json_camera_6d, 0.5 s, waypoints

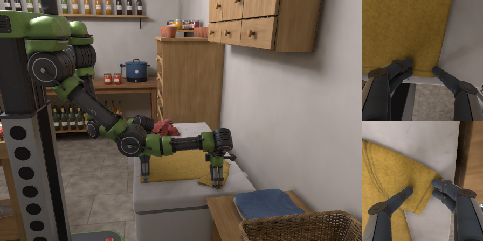R 146 264 1133, -1 95 32, 15 32 -94, 35, tips 0 -27 146, 12 25 147, -12 26 147. L -160 249 1169, -1 95 32, 14 32 -94, 36, tips 0 27 145, 12 -26 146, -12 -26 146. Base. Camera 1484, 1 -95 -32
{"right": {"position": [0.146, 0.264, 1.133], "rotation": [0.989, -0.038, 0.141, 0.146, 0.321, -0.936], "gripper": 0.035, "thumb": [0.000, -0.027, 0.146], "index": [0.012, 0.025, 0.147], "middle": [-0.012, 0.026, 0.147]}, "left": {"position": [-0.160, 0.249, 1.169], "rotation": [0.990, -0.035, 0.139, 0.143, 0.323, -0.936], "gripper": 0.036, "thumb": [0.000, 0.027, 0.145], "index": [0.012, -0.026, 0.146], "middle": [-0.012, -0.026, 0.146]}, "base": [0.000, 0.000, 0.000]}

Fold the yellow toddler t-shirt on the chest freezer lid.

{"right": {"position": [0.146, 0.265, 1.136], "rotation": [0.989, -0.037, 0.142, 0.146, 0.321, -0.936], "gripper": 0.028, "thumb": [0.000, -0.023, 0.145], "index": [0.012, 0.022, 0.146], "middle": [-0.012, 0.022, 0.146]}, "left": {"position": [-0.160, 0.250, 1.172], "rotation": [0.990, -0.035, 0.140, 0.144, 0.323, -0.935], "gripper": 0.028, "thumb": [0.000, 0.023, 0.145], "index": [0.012, -0.021, 0.146], "middle": [-0.012, -0.022, 0.146]}, "base": [0.000, 0.000, 0.000]}
